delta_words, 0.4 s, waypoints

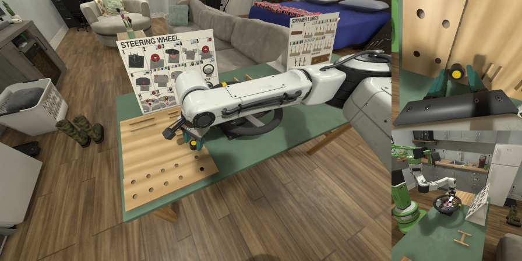R -8 408 269, 0 100 0, -80 0 60, 46. Base. Camera 437, 0 78 63, 100 0 0

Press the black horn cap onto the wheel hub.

R right 0 close 26 B500500500
